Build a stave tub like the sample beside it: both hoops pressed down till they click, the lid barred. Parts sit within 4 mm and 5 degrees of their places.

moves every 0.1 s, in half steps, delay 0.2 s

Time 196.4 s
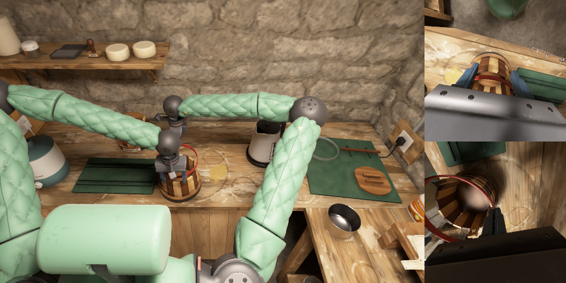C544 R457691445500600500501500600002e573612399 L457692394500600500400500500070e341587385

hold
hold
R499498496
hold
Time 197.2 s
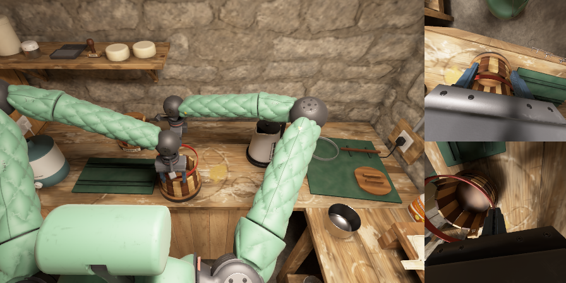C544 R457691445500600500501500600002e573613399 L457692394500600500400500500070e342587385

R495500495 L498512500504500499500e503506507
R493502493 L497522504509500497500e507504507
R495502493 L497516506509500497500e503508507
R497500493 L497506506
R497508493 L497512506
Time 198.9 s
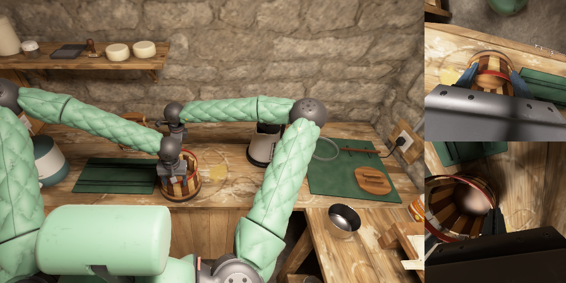C544 R456697443499600503500497600007e573614400 L456702398500600503400500500070e344590389

R496500483494500499504
R497500481
R497500479494500499510 L498494510
R497498481 L499494506
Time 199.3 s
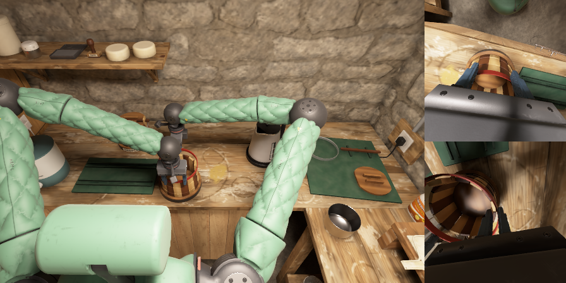C544 R456697443499600503500497600012e573614400 L456702398500600503400500500070e344590389

R496498483
hold
L499496508
R498502488 L499500508
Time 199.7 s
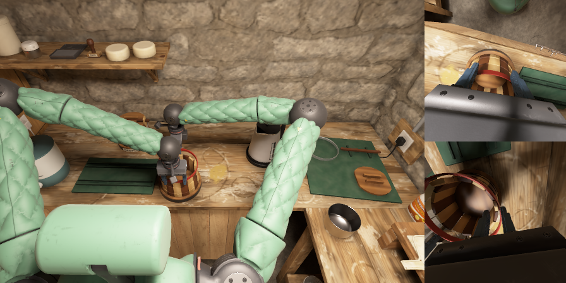C544 R456698441499600502500498600024e573614400 L456702398500600503400500500070e344590389

R498508488 L499506508
R498520488 L499516508
R496530487 L501526508
R496534487 L501530508e513518518
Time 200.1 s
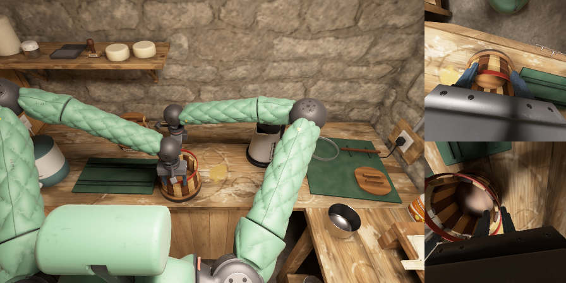C544 R456699441499600502500498600024e573615400 L456703398500600504400500500070e344591389

R496534487 L499528508e514516516
R498524488 L499520508
R498512488 L499510508
R496504485 L499502506
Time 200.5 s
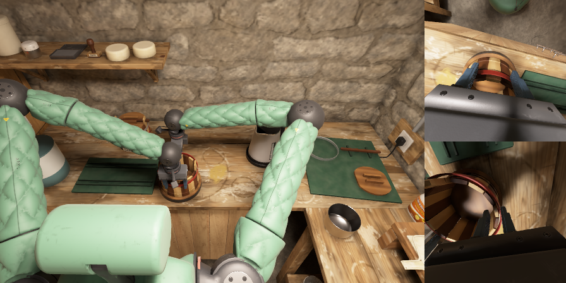C544 R456705441499600502500498600024e573618402 L456709398500600503400500500071e346593392

R496502485
hold
hold
hold
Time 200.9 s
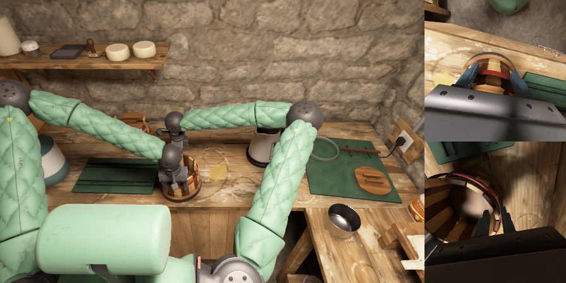C544 R456708441499600502500498600024e572619402 L456712398500600504400500500071e347594393

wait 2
R496502485 L499498506
R496506485 L499502506
R498508488 L501504508
R498510490 L500504510
R498510490 L500504510
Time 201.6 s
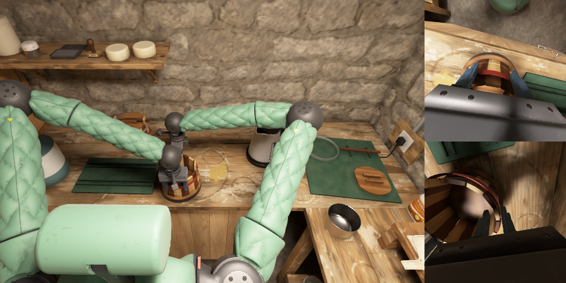C544 R456708441499600502500498600024e572619403 L456712398500600504400500500071e347594393

R496510487 L499506508
R496518487494500499500 L499512508500500500500
R496528487490500500500e487524516 L499516506498500500500
R498532488488500500500 L499520508496500499500
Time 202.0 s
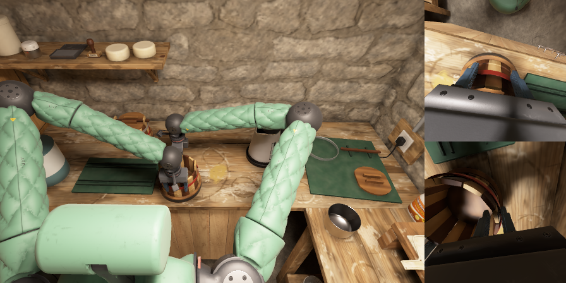C544 R456711441499600502500498600024e572620403 L456715398500600504400500500071e348595394

R498532488490500500500 L499520508496500499500
R498528488 L499518508
R498518488494500499500 L501514508
R496510485 L501508506e507508507
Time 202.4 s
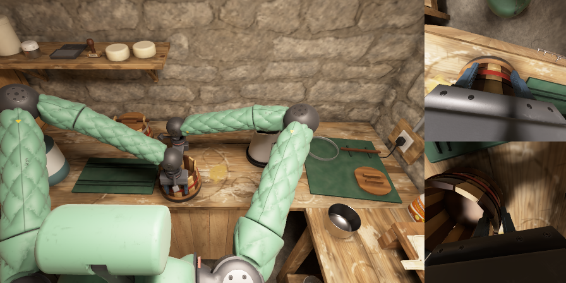C544 R456717441499600497500503600024e571624405 L456720398500600499400500500071e348600397

R496506487 L499502506
R499502496502500498500 L498498498
R499498504506500499500 L499496492
R500496502504500499500 L500494490
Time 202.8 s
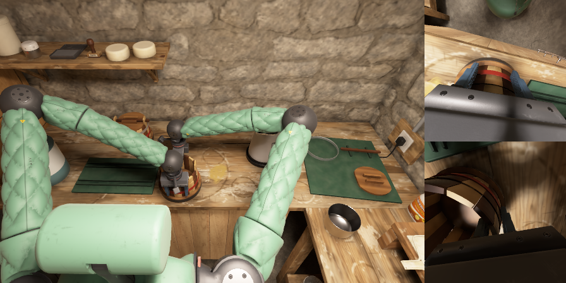C544 R456721441499600496500504600023e571626406 L456722398500600498400500500071e349601398

R500494500 L499492496
R498492498 L498484500502500500500
R496488497 L498476500
R499490496 L498480498
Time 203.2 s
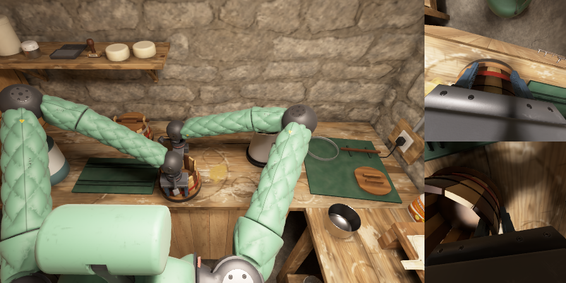C544 R456720442500600500500500600022e570625406 L456722397500600500400500500070e349600398

R499492496 L498490498
hold
hold
hold
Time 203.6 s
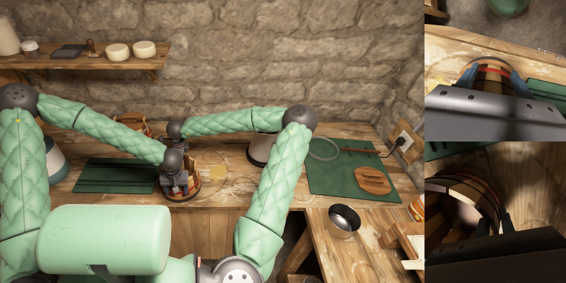C544 R456719442500600500500500600022e571624405 L456719397500600500400500500070e348598396

R499496496 L499498504
R497494493 L499498508
R497496493 L497500506
R497500493 L498502502
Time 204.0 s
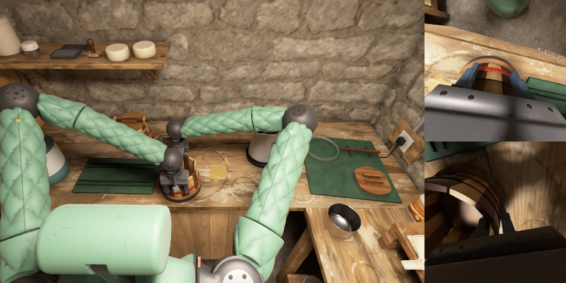C544 R456719441500600500500500600022e571624405 L456719398500600500400500500070e348599396

R499504496 L498506498
R498508498 L498508498
R498508498 L498508498
R498508498 L498510498
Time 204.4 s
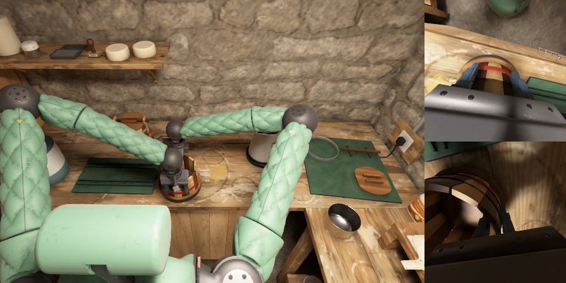C544 R456720441500600500500500600022e571624406 L456720399500600500400500500070e348600397

R498514498e491510509 L498514498
R498518498 L498518498
hold
hold
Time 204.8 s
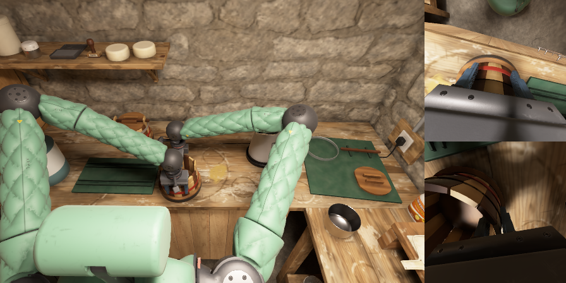C544 R456720441500600501500499600022e570624406 L456720399500600501400500500070e349600397

R498506498 L498508498
R498498498 L499500496e500506502
R498492500 L499494496
R498486500 L499488494
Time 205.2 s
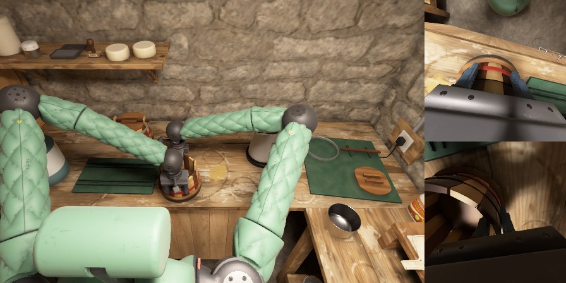C544 R456720441500600500500500600022e570624406 L456720399500600501400500500070e349600397

R498482500 L500482490
R498478500 L498478488
R498460500 L497464491
R498434500 L499444496
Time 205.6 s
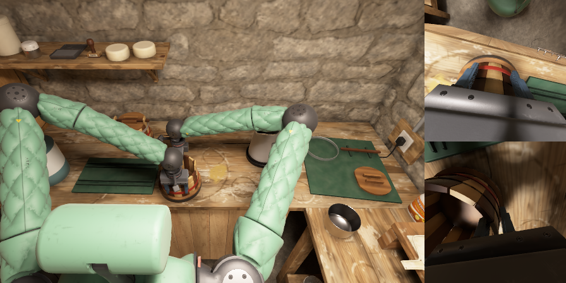C544 R456718442500600500500500600022e571624405 L456718398500600500400500500070e348599396

R498402498e502464484 L498422498e479476477
R502376498500498500500e504452476 L499406496e474468470
R512368500500494500500e512456474 L498402484e475470468
R529372507500492500500e521468471 L497410469e478474470
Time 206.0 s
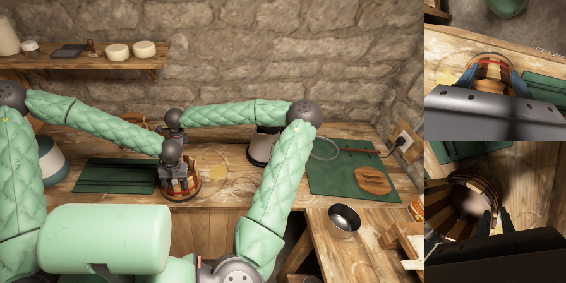C544 R456701442500600500500500600022e572618402 L456705398500600500400500500070e345593392

R560390517500490500500e540482466 L499440443e488478476
R589412528500490500500e555498460 L499472425e500482484
R612446533500490500500e565518459 L502502438
R626472538500490500500e569530460 L500516462
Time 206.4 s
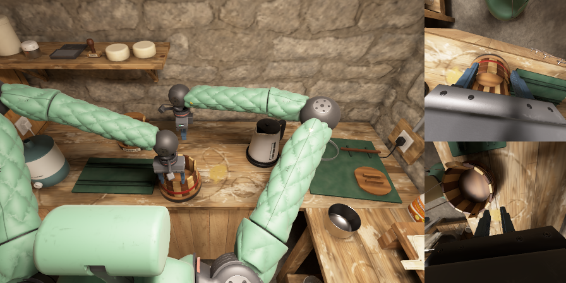C544 R464678444500600500495500600022e579608393 L456689391500600500400500500070e341585383

R630490538500492498500e569538462 L499518482
R630496538500492498500e565538461 L497510491
R626498536500492498500e556538464 L497504495
R630496538500492498500e552536463
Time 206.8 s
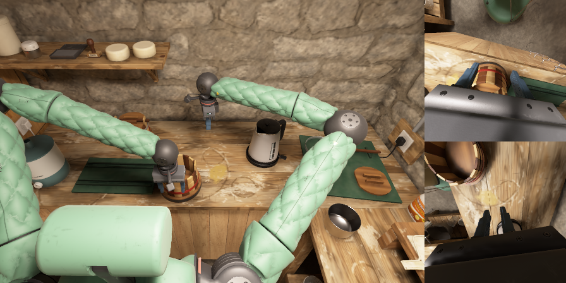C544 R494670454499600500487500599022e596613382 L457692382500600500400500500070e343583382

R628498536500492498500e546534467
R630498536500492498500e539534470
R628498538500492500500e535532473
R628498538500494500503e528530478
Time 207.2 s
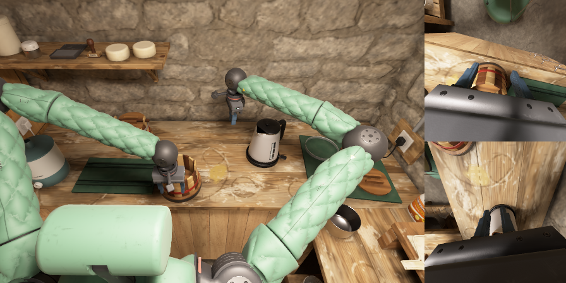C544 R519671462499600500481500598022e609620372 L456692381500600500400500500070e343583382

R626498538500494498500e521526485
R628498538500492498500e519524485
R628496538502492498500e514520490
R626496536502492498500e509518497 L496498497
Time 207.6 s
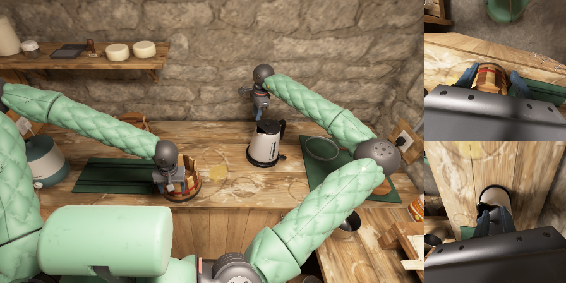C544 R551671472499600499475501597025e617627365 L457692382500600500400500500070e342583382

R630496536500492498500e504516503
R630496538500492498500e496510512
R627498540500492498500
R626496538502492498500
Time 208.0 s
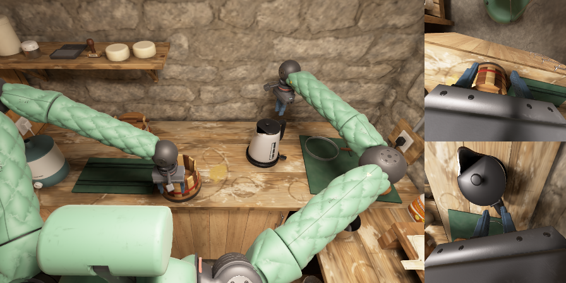C544 R580671480499600499469500595025e621630361 L456692382500600500400500500070e342583382

R628496538502492498500
R628498538500492498500e474504540
R622512537500492498500e468504550
R616530536502492498500e467516558
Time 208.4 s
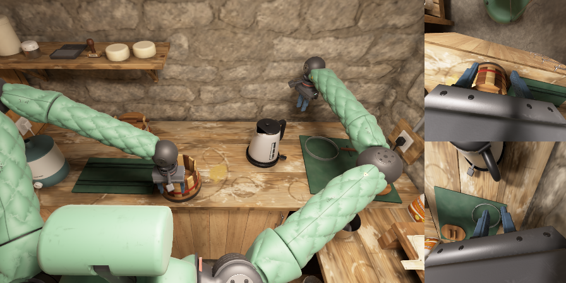C544 R608671489499600499464500593025e620633363 L456692382500600500400500500070e342583382

R600564532502490498500
R577592524502490498500
R547616513500490498500
R519626505500490498500
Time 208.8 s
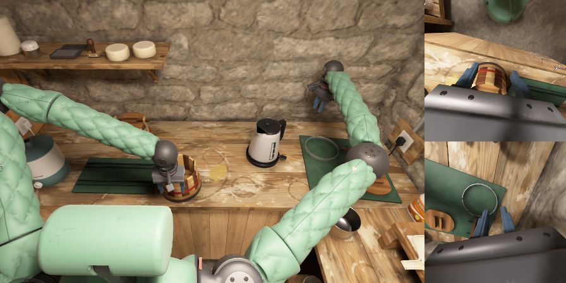C544 R633682497499600499457500590025e616636370 L456692382500600500400500500070e342583382

R502622500502492498500e493550521
R496610497502494498500
R494586497
R496560497
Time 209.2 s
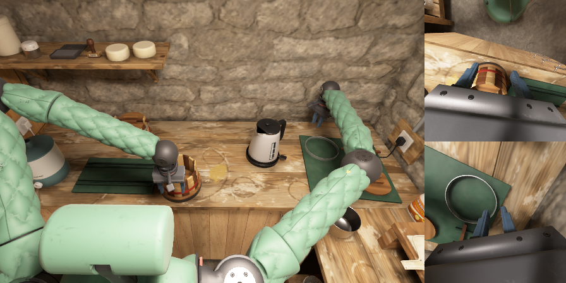C544 R638706498499600499452500588025e617646372 L456692382500600500400500500070e342583382

R496534497
R496514497
hold
hold
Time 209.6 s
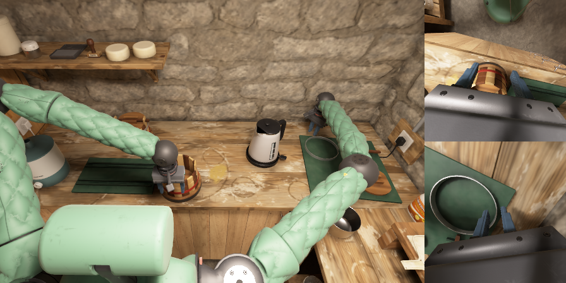C544 R637722498500600500451500587025e617652373 L456692382500600500400500500070e342583382

hold
R498496498
R498500498500500500494
R496522497
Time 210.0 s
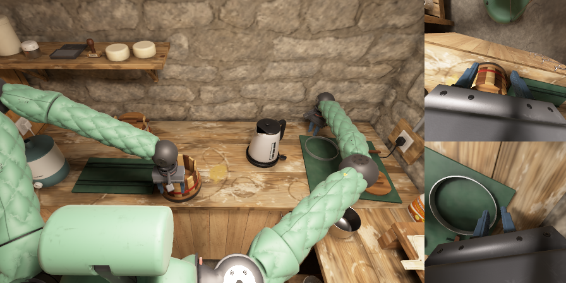C544 R637722498500600500451500587025e617652373 L456692382500600500400500500070e342583382

R496544497500498500491
R496548497
R498534498
R499514496
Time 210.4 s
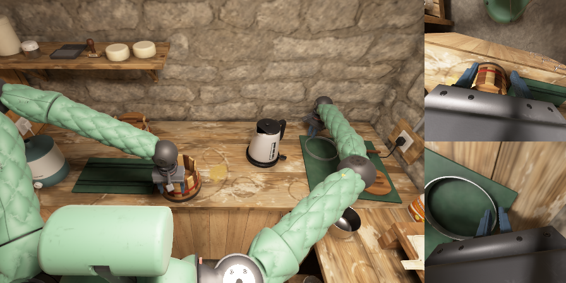C544 R637729498500600500450500586016e617654373 L456692382500600500400500500070e342583382

hold
R496494497
R496494497500500500484
hold
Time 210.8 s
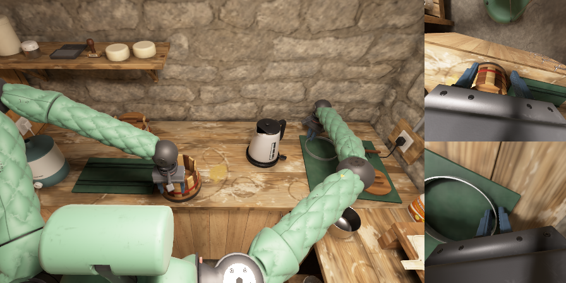C544 R637733498500600500450500586016e617656374 L456692382500600500400500500070e342583382

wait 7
R499494496
hold
hold
hold
R496466497
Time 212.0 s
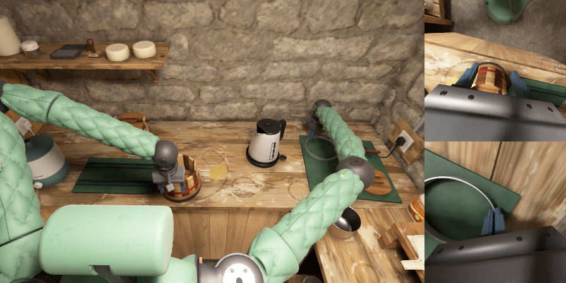C544 R637733498500600499450500586002e617656374 L456692382500600500400500500070e342583382

R496434497502502500500
R497398495500504498500e485468518
R497374495500506498500e483460520
R496360497500508500500e476456523
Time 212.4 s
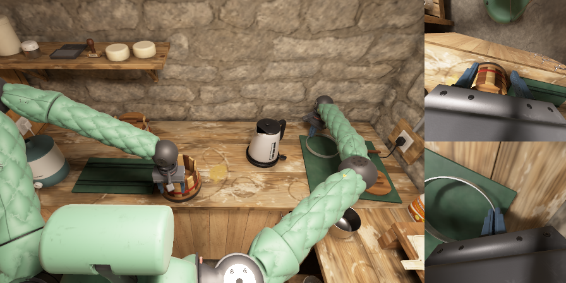C544 R637724498499600500451499587002e618654373 L456692382500600500400500500070e342583382

R497360495498508500500e472456526
R491362495498508500500e469456528
R479364493500508500500e473454520
R452374483500510500500
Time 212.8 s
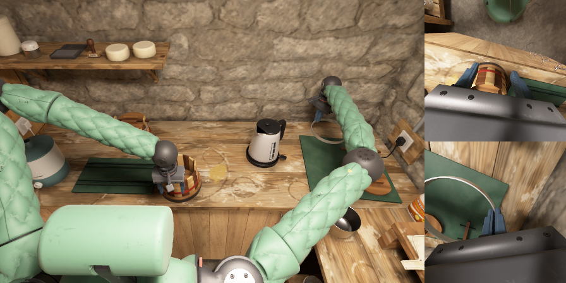C544 R637695498500600500455500590002e617643372 L456692382500600500400500500070e342583382

R423390474500510500500
R398422466498510500500
R380454461498508500500
R371480460498508500500e503490490
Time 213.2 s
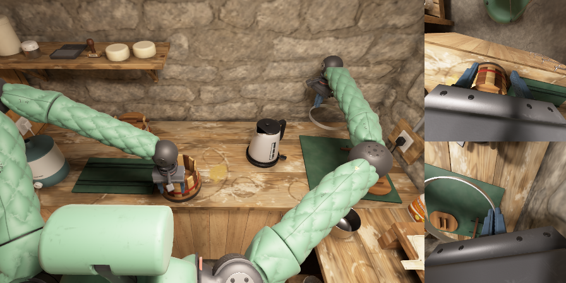C544 R625671495500600501462499593002e616633368 L456692382500600500400500500070e342583382

R366494461500508502500e503494494
R368498462500508502500e500500500
R369498460498506502500e493494507
R365498457498506500500
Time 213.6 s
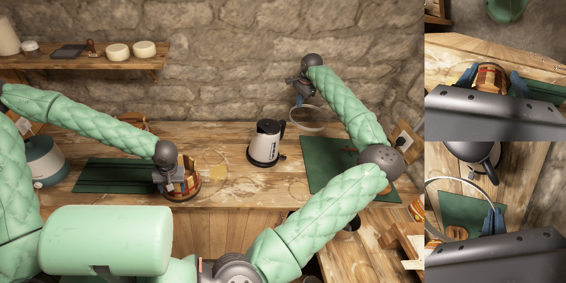C544 R598667486500600501468499595002e620630362 L456692382500600500400500500070e342583382

R367498459500506500500
R365500459500508502500e482490524
R365500459498508502500e475484531
R369498460498506502500e472484534
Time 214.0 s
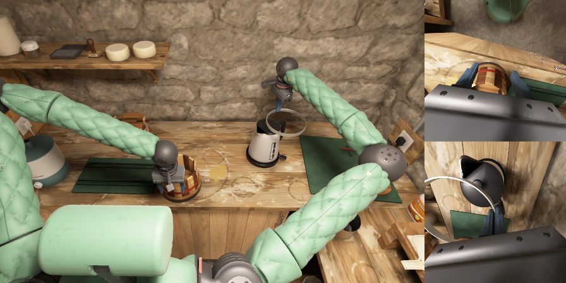C544 R570667478501600501474499596002e620629361 L456692382500600500400500500070e342583382

R367498459500506502500e470486536
R365498457500508500500e463480541
R365500457498508500500e457476546
R365498459498506502500e452474549
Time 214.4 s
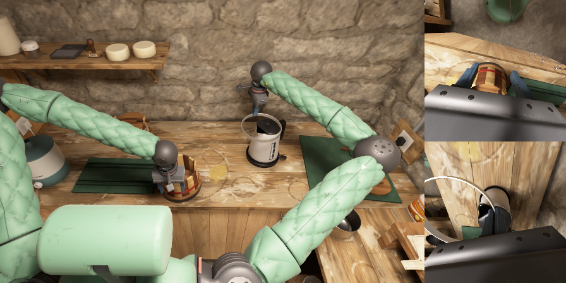C544 R542667469500600501479499598002e616624365 L456692382500600500400500500070e342583382

R363498459500506502500e448476551
R365498459500508502500e443476554
R369498460498508500500e439476555
R367500459498506500500e431470556
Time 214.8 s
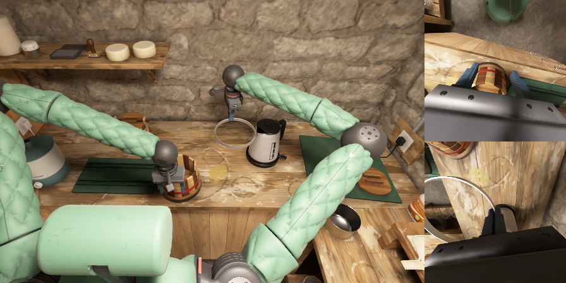C544 R516667462500600501484499599002e607618373 L456692382500600500400500500070e342583382

R371500460500506502500e429474554
R371498460500508502500e423476555
R371504460500508502500e417478556
R377526461500508500500e416486558
